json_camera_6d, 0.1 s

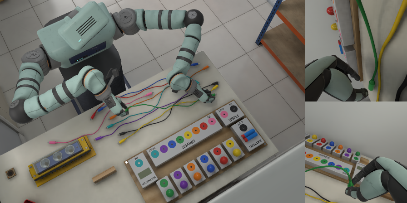R -105 33 1222, 41 22 89, 34 86 -37, 2, tips 13 29 105, 13 50 105, 5 38 55. L 269 -30 1431, 70 -10 70, -51 -77 39, 11, tips 13 -23 104, 13 -57 105, 5 -37 63. Base. Camera 2180, -1 -39 -92
{"right": {"position": [-0.105, 0.033, 1.222], "rotation": [0.846, -0.455, -0.278, 0.342, 0.863, -0.371], "gripper": 0.002, "thumb": [0.013, 0.029, 0.105], "index": [0.013, 0.050, 0.105], "middle": [0.005, 0.038, 0.055]}, "left": {"position": [0.269, -0.030, 1.431], "rotation": [-0.500, 0.634, 0.590, -0.506, -0.767, 0.395], "gripper": 0.011, "thumb": [0.013, -0.023, 0.104], "index": [0.013, -0.057, 0.105], "middle": [0.005, -0.037, 0.063]}, "base": [0.000, 0.000, 0.000]}

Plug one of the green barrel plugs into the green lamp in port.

{"right": {"position": [-0.105, 0.033, 1.222], "rotation": [0.845, -0.456, -0.279, 0.343, 0.863, -0.372], "gripper": 0.000, "thumb": [0.014, 0.034, 0.103], "index": [0.014, 0.045, 0.104], "middle": [0.005, 0.038, 0.054]}, "left": {"position": [0.269, -0.025, 1.444], "rotation": [-0.497, 0.638, 0.588, -0.515, -0.763, 0.392], "gripper": 0.011, "thumb": [0.013, -0.023, 0.104], "index": [0.013, -0.057, 0.105], "middle": [0.005, -0.037, 0.062]}, "base": [0.000, 0.000, 0.000]}
